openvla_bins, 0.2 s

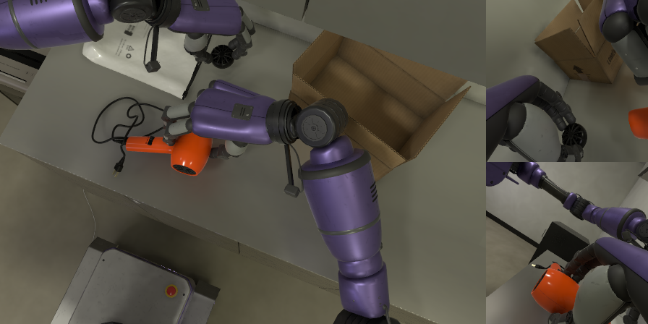R -113 -44 1045, -43 22 87, -86 -38 -33, 79, tips 27 30 217, 41 137 219, 10 133 219, -17 74 99, -39 73 89. L -56 -287 1145, 5 21 98, -95 30 -1, 48, tips 27 -43 217, 41 -117 219, 11 -117 219, -17 -72 101, -38 -72 91. Camera 1129, 0 -26 -97

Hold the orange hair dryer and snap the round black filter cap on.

125 129 123 103 123 143 97 128 128 128 128 128 128 128 128 128 128 128 128 128 128 128 101 130 105 130 134 130 50 127 127 128 128 128 128 128 128 128 128 127 127 128 128 128
